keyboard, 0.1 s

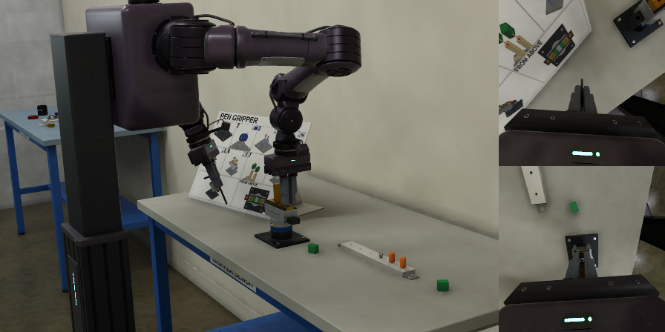R 76 503 1822, 0 100 0, -88 0 -48, 8. L -115 511 2061, 33 94 -8, -22 -1 -98, 5. Base. Camera 621, -1 22 98, 100 5 0

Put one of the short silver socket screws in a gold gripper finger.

R> a1 f1 s1 e9 x8 L> x4
